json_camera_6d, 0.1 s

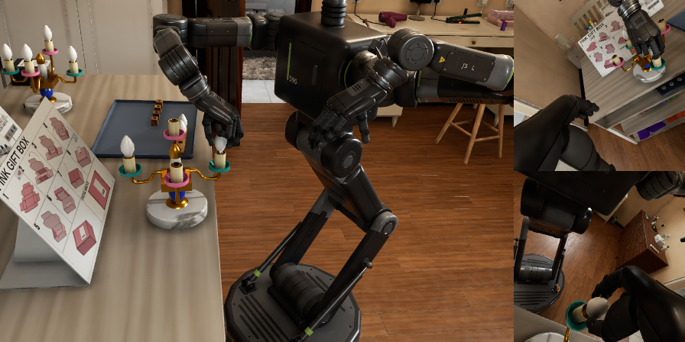R -89 -74 1226, -8 85 52, 100 7 5, 27, tips 15 24 124, 24 65 126, 6 66 125, -10 40 66, -21 39 59. L 172 -64 1017, -6 85 52, 97 -7 22, 96, tips 15 12 123, 21 -106 124, 4 -106 125, -13 -107 122, -28 -104 102. Base. Camera 1652, 5 -85 -52
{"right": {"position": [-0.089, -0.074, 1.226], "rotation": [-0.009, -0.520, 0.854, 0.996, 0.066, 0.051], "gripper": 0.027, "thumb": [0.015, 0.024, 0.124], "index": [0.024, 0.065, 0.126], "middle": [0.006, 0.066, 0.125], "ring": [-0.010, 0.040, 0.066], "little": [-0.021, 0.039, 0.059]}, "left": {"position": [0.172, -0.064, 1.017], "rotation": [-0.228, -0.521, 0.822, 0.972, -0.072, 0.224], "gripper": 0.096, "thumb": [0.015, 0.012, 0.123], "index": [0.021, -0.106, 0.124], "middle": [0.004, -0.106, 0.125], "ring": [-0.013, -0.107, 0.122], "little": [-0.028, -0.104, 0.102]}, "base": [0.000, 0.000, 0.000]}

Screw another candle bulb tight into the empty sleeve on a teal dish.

{"right": {"position": [-0.089, -0.074, 1.226], "rotation": [-0.009, -0.520, 0.854, 0.997, 0.066, 0.051], "gripper": 0.011, "thumb": [0.016, 0.038, 0.121], "index": [0.023, 0.059, 0.124], "middle": [0.006, 0.062, 0.123], "ring": [-0.010, 0.040, 0.063], "little": [-0.021, 0.039, 0.056]}, "left": {"position": [0.172, -0.064, 1.017], "rotation": [-0.228, -0.520, 0.823, 0.972, -0.071, 0.224], "gripper": 0.096, "thumb": [0.015, 0.012, 0.123], "index": [0.021, -0.106, 0.124], "middle": [0.004, -0.106, 0.125], "ring": [-0.013, -0.107, 0.122], "little": [-0.028, -0.104, 0.102]}, "base": [0.000, 0.000, 0.000]}
